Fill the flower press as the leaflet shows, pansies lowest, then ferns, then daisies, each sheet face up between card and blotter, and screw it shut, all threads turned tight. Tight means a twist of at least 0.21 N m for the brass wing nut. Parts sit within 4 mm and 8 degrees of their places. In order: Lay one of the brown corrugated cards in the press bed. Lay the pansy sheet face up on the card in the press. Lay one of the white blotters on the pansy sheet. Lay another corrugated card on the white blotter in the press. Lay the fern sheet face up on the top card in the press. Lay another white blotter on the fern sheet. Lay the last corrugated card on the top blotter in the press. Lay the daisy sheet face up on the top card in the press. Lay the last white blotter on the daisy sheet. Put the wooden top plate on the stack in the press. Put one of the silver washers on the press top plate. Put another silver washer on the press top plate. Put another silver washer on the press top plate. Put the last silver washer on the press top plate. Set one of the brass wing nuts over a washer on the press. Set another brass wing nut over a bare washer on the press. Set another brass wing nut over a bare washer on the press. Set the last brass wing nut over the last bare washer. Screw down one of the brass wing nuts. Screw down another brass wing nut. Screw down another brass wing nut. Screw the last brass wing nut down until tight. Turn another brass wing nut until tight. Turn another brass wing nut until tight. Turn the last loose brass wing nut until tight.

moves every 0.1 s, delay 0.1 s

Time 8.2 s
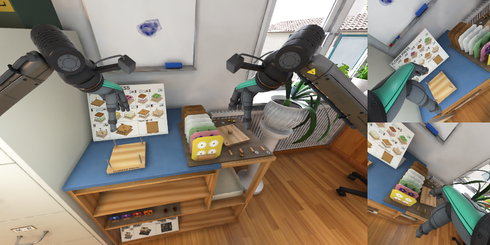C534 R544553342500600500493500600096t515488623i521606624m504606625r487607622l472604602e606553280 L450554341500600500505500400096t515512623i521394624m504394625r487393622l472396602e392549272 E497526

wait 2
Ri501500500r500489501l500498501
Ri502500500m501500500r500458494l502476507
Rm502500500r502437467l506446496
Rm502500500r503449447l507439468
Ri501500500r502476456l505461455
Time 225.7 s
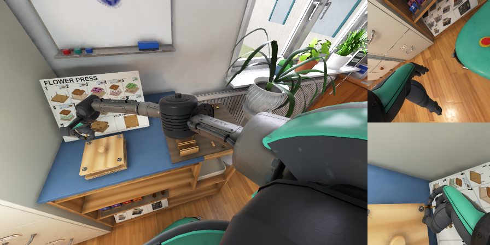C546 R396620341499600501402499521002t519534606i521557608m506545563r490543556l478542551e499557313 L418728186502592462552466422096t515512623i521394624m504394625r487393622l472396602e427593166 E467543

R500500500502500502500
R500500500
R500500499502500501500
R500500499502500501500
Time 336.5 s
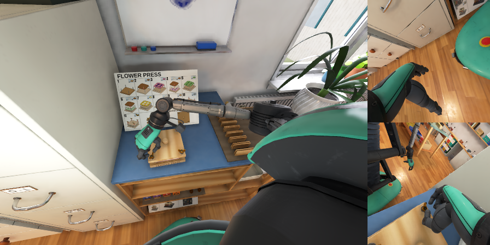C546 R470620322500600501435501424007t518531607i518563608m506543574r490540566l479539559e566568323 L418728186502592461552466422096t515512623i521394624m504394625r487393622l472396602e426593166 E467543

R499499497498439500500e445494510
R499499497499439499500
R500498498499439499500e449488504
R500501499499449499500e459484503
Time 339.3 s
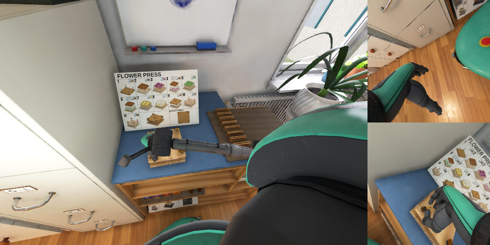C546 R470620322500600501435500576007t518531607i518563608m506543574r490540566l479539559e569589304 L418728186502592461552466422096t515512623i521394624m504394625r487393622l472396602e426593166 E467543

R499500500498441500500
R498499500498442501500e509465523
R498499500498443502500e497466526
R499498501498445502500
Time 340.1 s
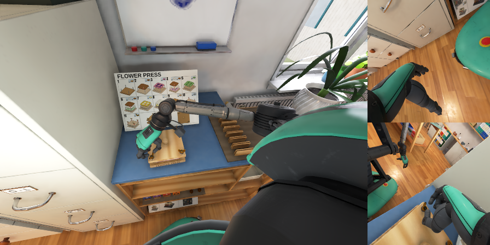C546 R470620322500600501426501433007t518532607i518563608m506543574r490540566l479539559e569568322 L418728186502592461552466422096t515512623i521394624m504394625r487393622l472396602e426593166 E467543

R499499497499439500500
R500499498499440500500t500499500
R500499498499440499500
R500499498500440499500e451481507
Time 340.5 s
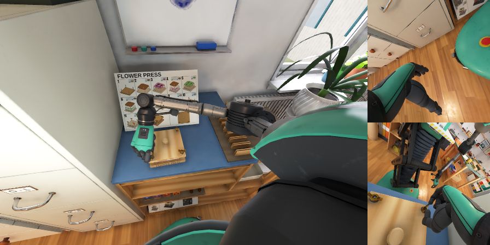C546 R470620322499600500500500400007t518531607i518563608m506543574r490540566l479539559e549569325 L418728186502592461552466422096t515512623i521394624m504394625r487393622l472396602e426593166 E467543

R500499498500454499500e464476507
R500499500500477499500
hold
hold
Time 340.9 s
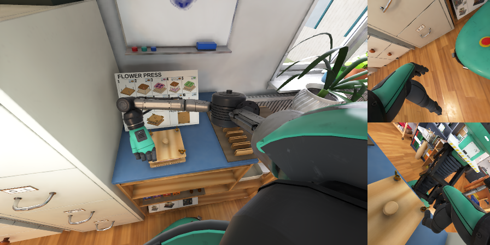C546 R470620321499600500550500413008t518531607i518563608m506543574r490540566l479539559e535563328 L418728186502592462552466422096t515512623i521394624m504394625r487393622l472396602e427593166 E467543

R501501500
R500509500501508500500
R499517500501518500500
R500514501500535500500
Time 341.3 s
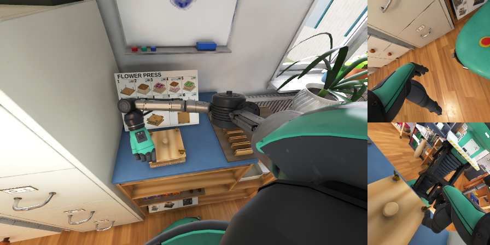C546 R470623321500600500543500410008t518531607i518563608m506543574r490540566l479539559e535563327 L418728186502592462552466422096t515512623i521394624m504394625r487393622l472396602e427593166 E467543

R500506501500549500500e539507501
R501500502500558500500e550504500
R501499502500560500500t500501500
R501499502500560501500
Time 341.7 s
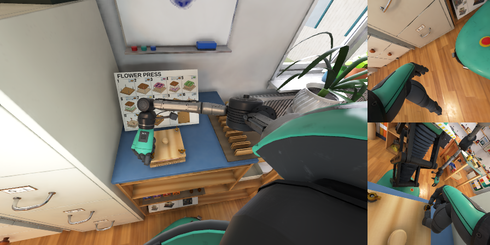C546 R469625322501600500477500403008t517530607i518563608m506543574r490540566l479539559e548566327 L418728186502592461552466422096t515512623i521394624m504394625r487393622l472396602e426593166 E467543

R501500501501559501500
R501500501501557501500e547491491
R501499501501554501500t501501499
R501500500500552501500e531500487
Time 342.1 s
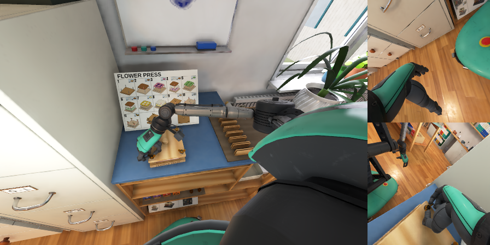C546 R470625322501600500414501450008t517531607i518563608m506543574r490540566l479539559e568565324 L418728186502592462552466422096t515512623i521394624m504394625r487393622l472396602e426593166 E467543

R501500499500552501500e524518479
R501500498501553501500e515536470
R501500499501556500500t501500500e504542468
R501499500501559500500
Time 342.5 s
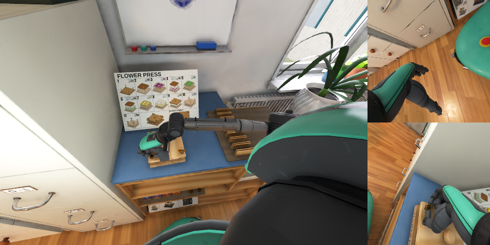C546 R470625322500600499402500520007t517531606i518563608m506543574r490540566l479539559e578571316 L418728186502592461552466422096t515512623i521394624m504394625r487393622l472396602e426593166 E467543

R500499500502560500500
R500499500502561500500
R501499499502561500500
R500494499502546499500
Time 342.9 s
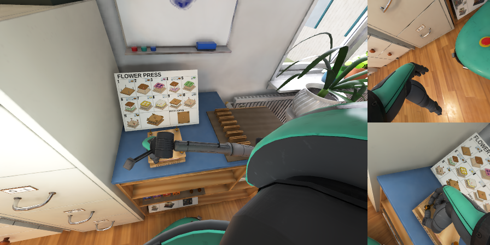C546 R470625322499600499450500586008t517531606i518563608m506543574r490540566l479539559e571587305 L418728186502592462552466422096t515512623i521394624m504394625r487393622l472396602e426593166 E467543

R500486499501516499500
R499482500500485499500e508489512
R500488501500460499500e531474521
R500497501500446499500e541465522
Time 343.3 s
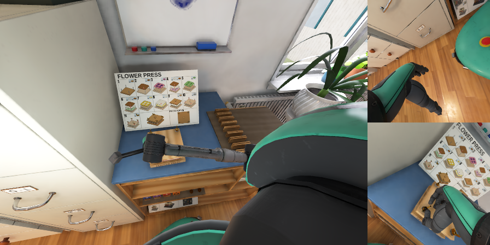C546 R470620322499600500460500592007t518531606i518563608m506543574r490540566l479539559e564592303 L418728186502592462552466422096t515512623i521394624m504394625r487393622l472396602e427593166 E467543

R500500501499440500500
R499499500499440500500
R499498500499443501500
R499498501499445501500
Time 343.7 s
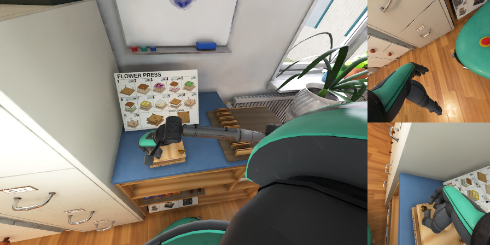C546 R470621322501600500406501534007t518531606i518563608m506543574r490540566l479539559e577578311 L418728186502592461552466422096t515512623i521394624m504394625r487393622l472396602e426593166 E467543

R498498501499445501500e491476522
R498499501498445501500
R499499500498443501500
R498499498498441501500e460501515
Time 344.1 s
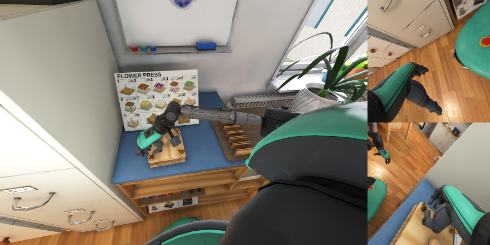C546 R470620322501600501408501460007t518531606i518563608m506543574r490540566l479539559e574569319 L418728186502592461552466422096t515512623i521394624m504394625r487393622l472396602e426593166 E467543

R498498498499440501500
R499498499499439500500
R500499498499439499500
R500499498499439499500
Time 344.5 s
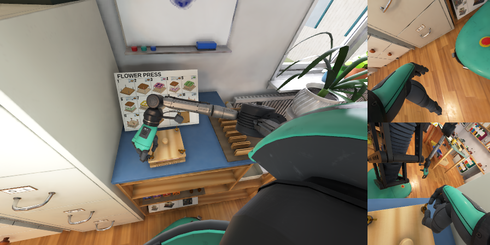C546 R470620322499600501468500405007t518531606i518563608m506543574r490540566l479539559e557570324 L418728186502592461552466422096t515512623i521394624m504394625r487393622l472396602e426593166 E467543

R499499497499439499500e448489504
R499500498499444500500e456477507
R500508499500471499500e476479507
R501516501500502499500e498493503
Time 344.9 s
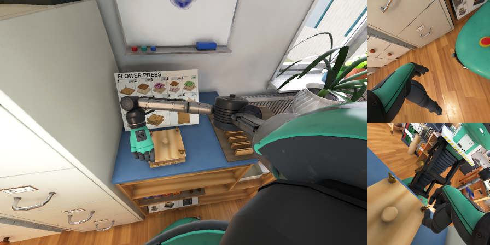C546 R469621321499600500544500410007t518531606i518563608m506543574r490540566l479539559e538566327 L418728186502592461552466422096t515512623i521394624m504394625r487393622l472396602e427593166 E467543

R501514501500530500500e519506500
R500506501500545500500
R501500501500552500500
R501500501500554500500
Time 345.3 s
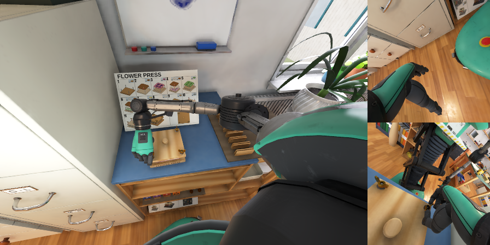C546 R469625322500600500502500400007t518531606i518563608m506543574r490540566l479539559e542565327 L418728186502592461552466422096t515512623i521394624m504394625r487393622l472396602e426593166 E467543

R501500501501554500500
R501499501501554501500
R501499501501554501500
R501499501500554501500
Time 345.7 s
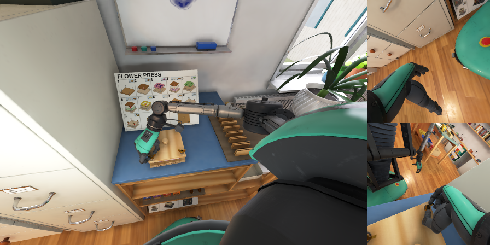C546 R470625322501600501433501426007t517531606i518563608m506543574r490540566l479539559e561567325 L418728186502592462552466422096t515512623i521394624m504394625r487393622l472396602e426593166 E467543

R501499500500553501500
R501500499501552501500e529506484
R501500499501552501500e521524476
R501500499501554501500t500500501e512532474
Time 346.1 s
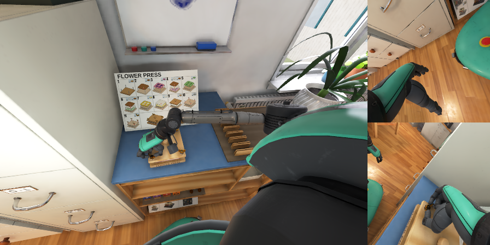C546 R470626322501600500400501490007t517531606i518563608m506543574r490540566l479539559e576566320 L418728186502592462552466422096t515512623i521394624m504394625r487393622l472396602e426593166 E467543

R501499500501555501500
R500497500502551501500
R500490501
R499482501501502500500
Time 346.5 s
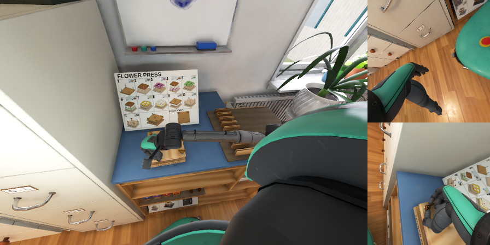C546 R470625322499600499418500557008t517530607i518563608m506543574r490540566l479539559e577578311 L418728186502592461552466422096t515512623i521394624m504394625r487393622l472396602e426593166 E467543

R499483501501491500500t501501499
Rt501501499
hold
hold
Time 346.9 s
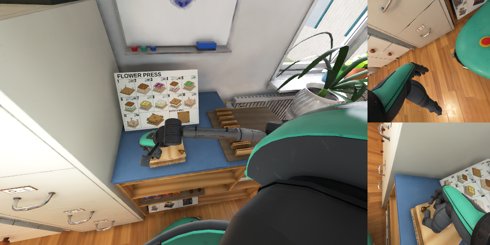C546 R470620322499600501415499552007t518531607i518563608m506543574r490540566l479539559e577577312 L418728186502592461552466422096t515512623i521394624m504394625r487393622l472396602e426593166 E467543

hold
R497499512499502501500
R494497524499504503500
R491496538499506504500
R489495546498507505500
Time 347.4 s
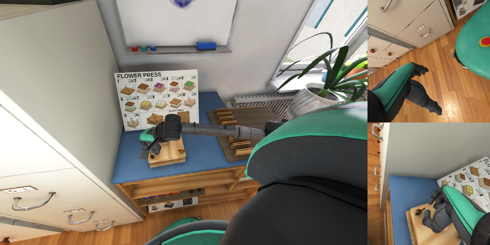C546 R468619328497600499416498555007t518531607i518563608m506543574r490540566l479539559e576577313 L418728186502592462552466422096t515512623i521394624m504394625r487393622l472396602e426593166 E467543

R487494551498508506500
R487495549499508507500
R489500540499507506500
R493505529500505504500
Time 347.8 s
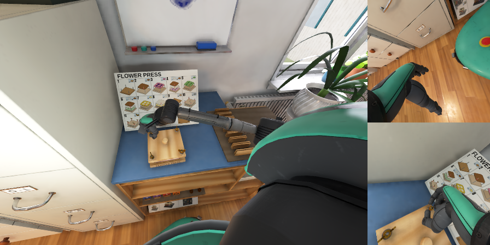C546 R463618348489599497423493564007t518531607i518563608m506543574r490540566l479539559e572577315 L418728186502592461552466422096t515512623i521394624m504394625r487393622l472396602e426593166 E467543

R496505515500503502500
hold
R500500500
hold
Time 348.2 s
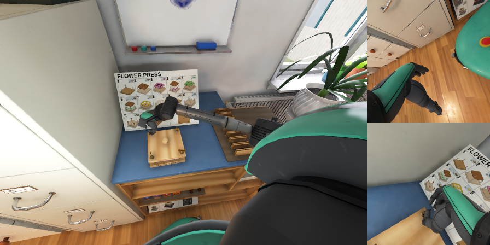C546 R461619354486599497426491566007t518531607i518563608m506543574r490540566l479539559e569578316 L418728186502592461552466422096t515512623i521394624m504394625r487393622l472396602e426593166 E467543

hold
hold
R504500499
R507502499500501500500
R506510500499508500500
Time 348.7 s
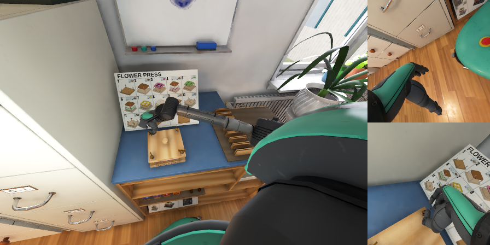C546 R462619353486599497426491567007t518531607i518563608m506543574r490540566l479539559e569578315 L418728186502592461552466422096t515512623i521394624m504394625r487393622l472396602e426593166 E467543

R503517500498518500500
R500514499495533499500
R500509498493547498500
R500508498493556497500t499498503e456525488
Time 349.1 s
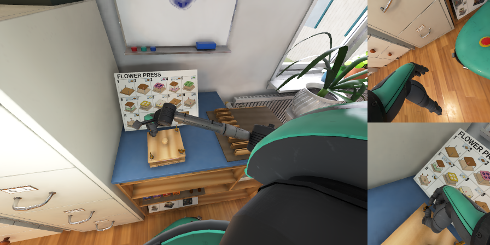C546 R463622354485599497451495587005t518533603i518563608m506543574r490540566l479539559e567582313 L417728187502592462552466422096t515512623i521394624m504394625r487393622l472396602e426593167 E467543

R500505499494553497500t499497504e453519491
R499497500497528498500t499496505
R500489501500497499500t499496505
R500489502504468500500t500496505
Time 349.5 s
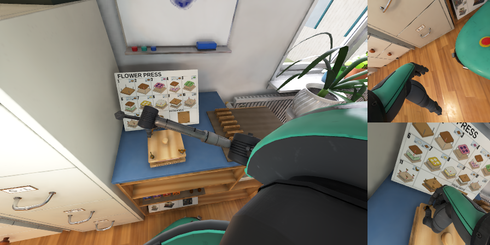C546 R464622353485599497502503600006t517532606i518563608m506543574r490540566l479539559e553589309 L418728186502592462552466422096t515512623i521394624m504394625r487393622l472396602e427593166 E467543

R500493502507451501500t500499501
R500498500508443501500t501501499
R499499500507441502500
R499499501506445502500e525468516
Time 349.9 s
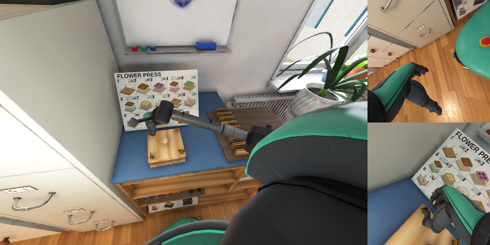C546 R463619353487599498440494579008t517530608i518563608m506543574r490540566l479539559e565583313 L418728186502592462552466422096t515512623i521394624m504394625r487393622l472396602e426593166 E467543

R499498502506451503500t500501499
R500498501506454503500
R499499501505455502500
R499498501505454502500
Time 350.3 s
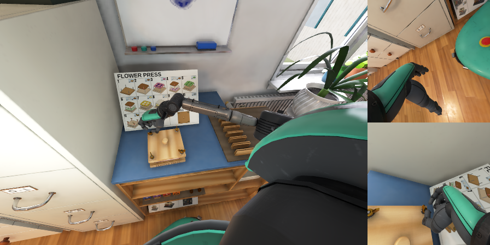C546 R463620353487599498403488522007t518531607i518563608m506543574r490540566l479539559e571573318 L418728186502592461552466422096t515512623i521394624m504394625r487393622l472396602e426593166 E467543

R498498500506450502500
R497498499506445503500
R497499499506441502500
R498499498507440502500
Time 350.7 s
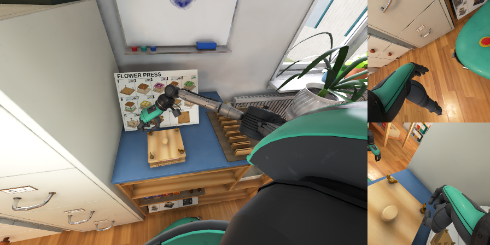C546 R462619353486599498413487452007t518531606i518563608m506543574r490540566l479539559e560572322 L418728186502592461552466422096t515512623i521394624m504394625r487393622l472396602e426593166 E467543

R498498498507440502500e438479511
R499498498507441501500
R499498499508441500500
R500500498508443500500
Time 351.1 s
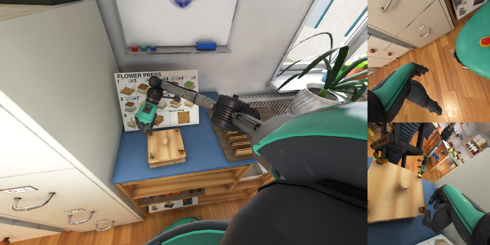C546 R462619353485599498478494403007t518531606i518563608m506543574r490540566l479539559e537565327 L418728186502592461552466422096t515512623i521394624m504394625r487393622l472396602e426593166 E467543

R500506498505465500500
R501515499501496499500
R502516501497527498500e518511502
R501508502494547498500e542517505
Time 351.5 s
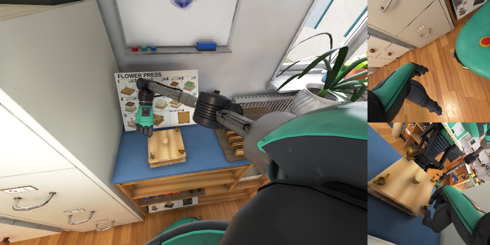C546 R462623353485599498510499401007t518531606i518563608m506543574r490540566l479539559e523561325 L418728186502592462552466422096t515512623i521394624m504394625r487393622l472396602e427593166 E467543

R502501502492557498500e558524502
R502499502492559498500
R502499502492560499500
R502500501493560499500
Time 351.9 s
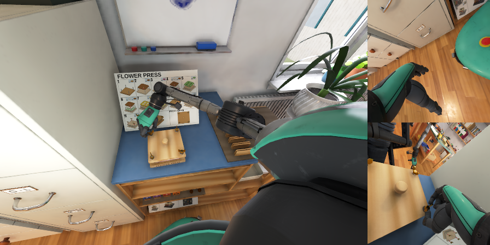C546 R462624353487599498438490422008t516531606i518563608m506543574r490540566l479539559e542570325 L418728186502592461552466422096t515512623i521394624m504394625r487393622l472396602e426593166 E467543

R503500501493557499500e557507488
R502500500493554499500t502500500
R502500500494551500500
R501499499494549500500e527506487
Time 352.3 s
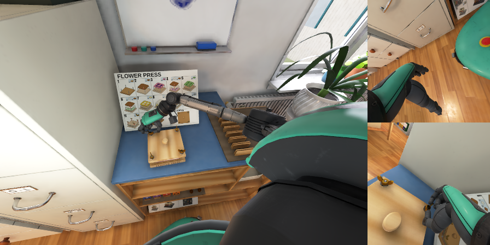C546 R463625354488599497401487490008t517531606i518563608m506543574r490540566l479539559e563573321 L418728186502592462552466422096t515512623i521394624m504394625r487393622l472396602e426593166 E467543

R501499498494547500500
R501500498494547500500
R500499499495548499500t502501500
R500499499495552499500
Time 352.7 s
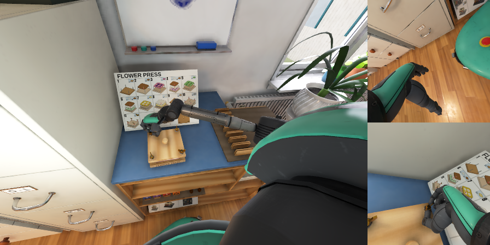C546 R463625353486599496416490553008t518531607i518563608m506543574r490540566l479539559e571576316 L418728186502592461552466422096t515512623i521394624m504394625r487393622l472396602e426593166 E467543

R500498499494557499500
R500498499493560499500
R500498499493560498500t500501499
R500493499496543498500
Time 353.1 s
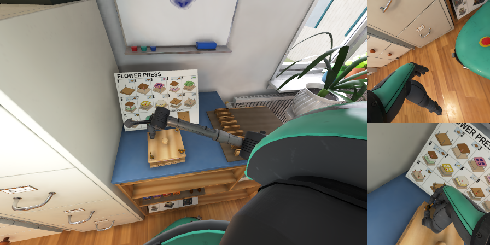C546 R463624353485599496477500597008t518530607i518563608m506543574r490540566l479539559e562587310 L418728186502592461552466422096t515512623i521394624m504394625r487393622l472396602e426593166 E467543

R500484500499514498500
R500482502503483500500
R501489503506459501500
R501497501507445501500e545476512
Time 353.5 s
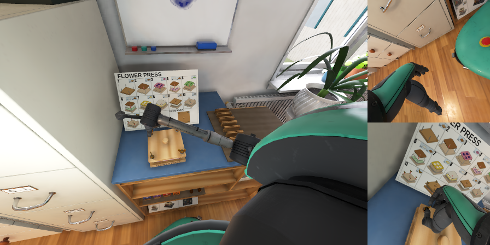C546 R463620353486599497485501599007t518531606i518563608m506543574r490540566l479539559e555589309 L418728186502592462552466422096t515512623i521394624m504394625r487393622l472396602e427593166 E467543

R500499501507441501500t499500500
R498499500507442502500
R498499500507446503500e520465520
R499499500506449503500e510462524
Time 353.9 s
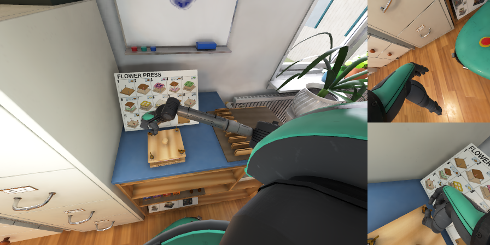C546 R463620353488599497419492558007t517532606i518563608m506543574r490540566l479539559e569580314 L418728186502592462552466422096t515512623i521394624m504394625r487393622l472396602e426593166 E467543

R500498503505453503500
R499498502505456503500
R498498500505454502500
R498498499506449502500
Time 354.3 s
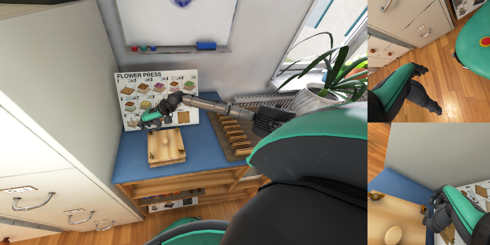C546 R463619353487599498401487496007t517531606i518563608m506543574r490540566l479539559e569570321 L418728186502592461552466422096t515512623i521394624m504394625r487393622l472396602e426593166 E467543

R498499499506444502500
R498499498506442502500
R498499498507441502500
R499499498507441501500e437478509
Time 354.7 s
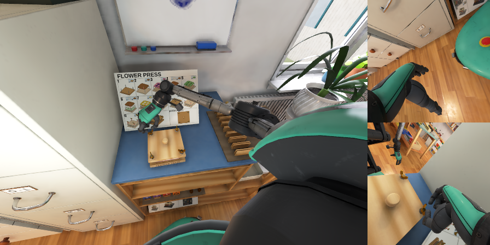C546 R462619353486599498433488427007t517531606i518563608m506543574r490540566l479539559e552570325 L418728186502592461552466422096t515512623i521394624m504394625r487393622l472396602e426593166 E467543

R499499498508441501500
R500498499508441501500
R500499498507449500500
R500499499505470499500
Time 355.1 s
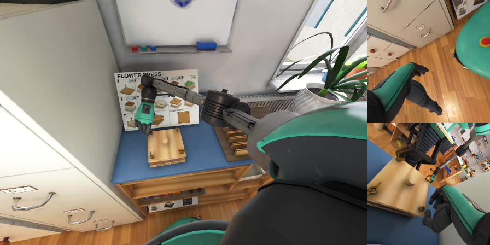C546 R462619353484599497508498400007t517531606i518563608m506543574r490540566l479539559e528561327 L418728186502592461552466422096t515512623i521394624m504394625r487393622l472396602e426593166 E467543

hold
R502500501
R501499501500500499500
hold
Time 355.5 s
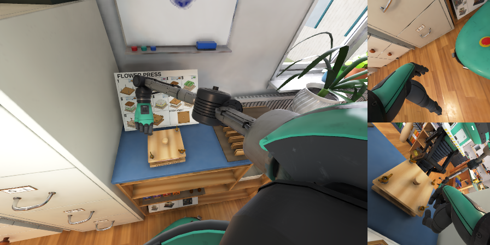C546 R462619353485599498524501403007t517531606i518563608m506543574r490540566l479539559e521559325 L418728186502592461552466422096t515512623i521394624m504394625r487393622l472396602e426593166 E467543

hold
R502510501499508499500
R503519502498518499500
R503517502496535499500e529514504
